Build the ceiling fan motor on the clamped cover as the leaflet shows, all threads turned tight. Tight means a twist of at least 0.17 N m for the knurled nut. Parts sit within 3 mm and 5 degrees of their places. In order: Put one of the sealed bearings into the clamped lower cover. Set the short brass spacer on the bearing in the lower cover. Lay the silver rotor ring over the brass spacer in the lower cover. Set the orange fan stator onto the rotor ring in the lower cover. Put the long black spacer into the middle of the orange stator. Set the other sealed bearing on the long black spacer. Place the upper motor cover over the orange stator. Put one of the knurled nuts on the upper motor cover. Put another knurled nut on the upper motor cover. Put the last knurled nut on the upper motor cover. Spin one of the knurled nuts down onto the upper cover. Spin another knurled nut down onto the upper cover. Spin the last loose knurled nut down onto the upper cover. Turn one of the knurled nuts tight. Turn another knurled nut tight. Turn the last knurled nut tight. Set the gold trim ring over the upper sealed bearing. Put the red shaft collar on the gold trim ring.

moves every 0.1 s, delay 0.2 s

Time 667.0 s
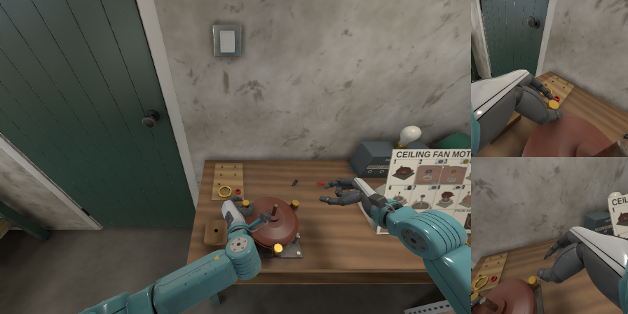C543 R566608328435564541553500585020t515522624i515572625m506544574e607600221 L507633334548557567582500442016t518474624i515430626m506456574e441612254 E500543

Lt496504500
R500500500 Lt495505501
hold
Lt497498501i500506500
L501502499t497497500
Lt498496500i500507500
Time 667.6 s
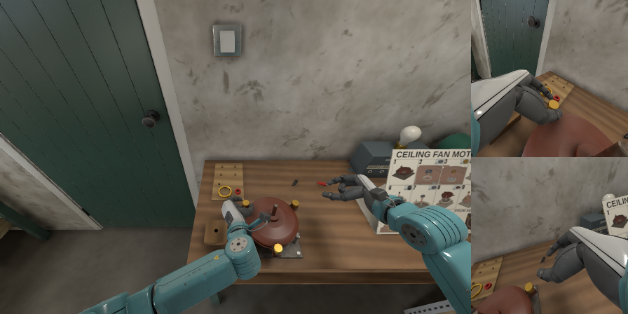C543 R568607330437564543556500583020t515522624i515572625m506544574e606601223 L507633334548557567582500442016t518474624i515430626m506456574e441612254 E500543

Lt497501500i500507500
Lt498495499i501508498
Lt499482494i503519493m500500497
Lt501470488i505529486
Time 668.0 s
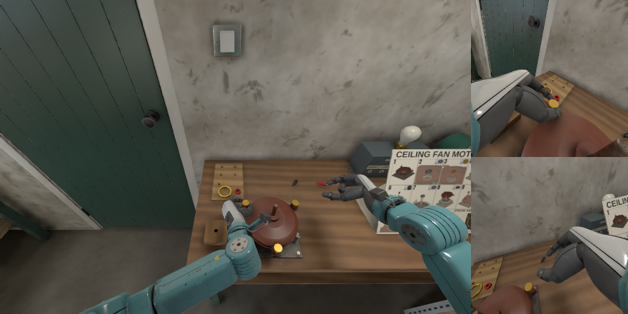C543 R568607330437564543556500583020t515522624i515572625m506544574e606601223 L507634334548557567582500442010t518472625i515436626m506456574e441612254 E500543

Lt502467486i506531485m500500497
Li505532485m500500497
Lt501471488i505529487m500500497
Lt502468486i506531485m500500497
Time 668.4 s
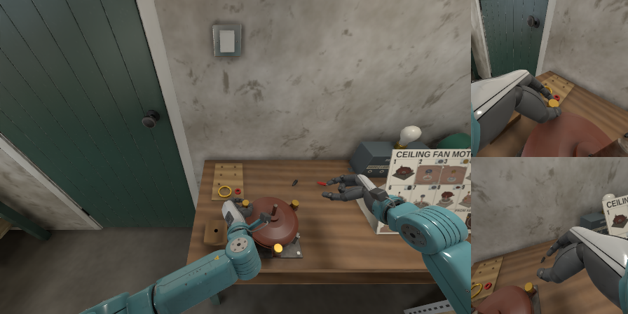C543 R568607330437564543556500583020t515522624i515572625m506544574e606601223 L507634334548557567581500442008t518470624i515437625m506456571e441612253 E500543

Lm500500497
Lm500500497
Lm500500497
hold
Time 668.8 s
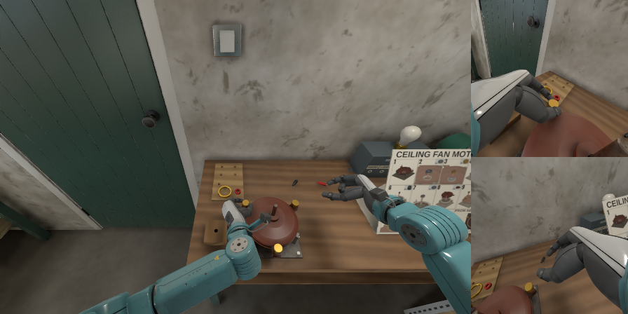C543 R568607330437564543556500583020t515522624i515572625m506544574e606601223 L507634334548557567581500442008t518470624i515437625m506456567e441612253 E500543

L499501500499502500500m500500497
L498501501499514500500
L496501503500528500500e451491512
L496501504500535500500e441483519
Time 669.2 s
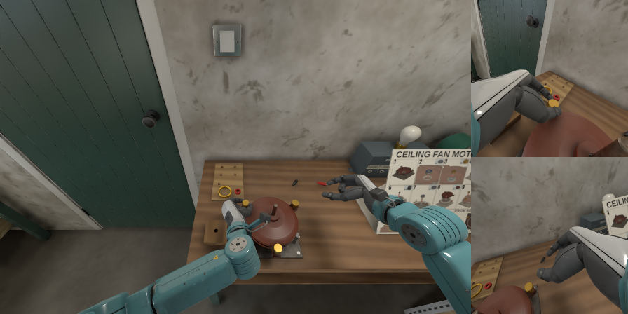C543 R568607330437564543556500583020t515522624i515572625m506544574e606601223 L507634334552558563577500436008t518470624i515437625m507456563e437612254 E500543

L497501504500537500500e444476524
L497501504500537500500e450469528
L498501505499537499500e459462533
L499501505499537500500e469455540
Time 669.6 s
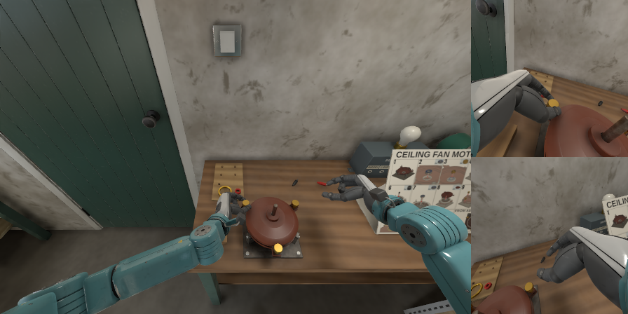C543 R568607330437565543556500583020t515522624i515572625m506544574e606601223 L507634334574558535542501409008t518470624i515437625m507456563e420606260 E500543

L499500504499534500500e481450544
L499500503500522500500e492464531
L499500502
hold
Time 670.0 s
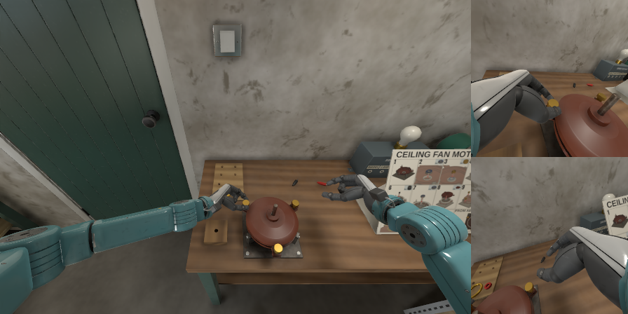C543 R568608330437565543556500583020t515522624i515572625m506544574e606601223 L507634334582557494492500400008t518470624i515437625m507456563e406585278 E500543

L499500500499500500500
hold
hold
L500501501500511500500
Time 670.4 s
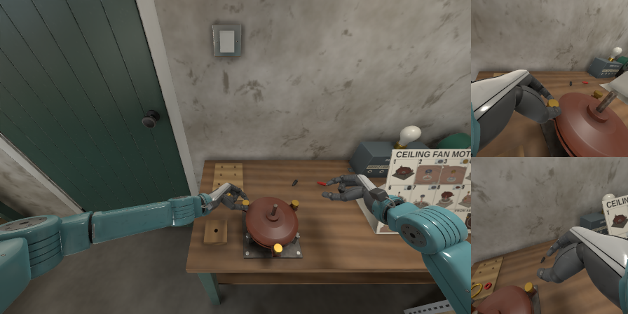C543 R568607330437564543556500583020t515522624i515572625m506544574e606601223 L507634335582557492491500400008t518470624i515437625m507456563e406585279 E500543

L501501503500522500500
L501501504500527500500
L501500505500528500500
L501500505500528501500
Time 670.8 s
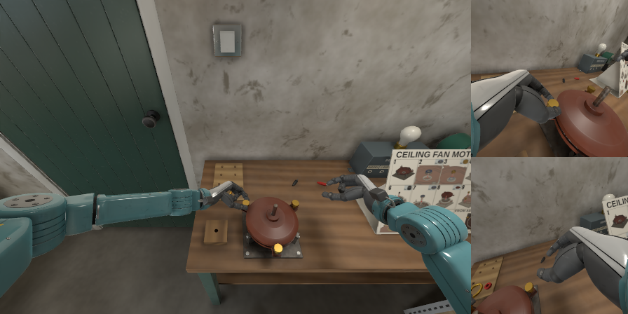C543 R568607330437565543556500583020t515522624i515572625m506544574e606601223 L507634335578557473467501406008t518469624i515437625m507456563e411572290 E500543

L501500504500526501500
L500500503500516501500
L500500501500506501500
L499500501
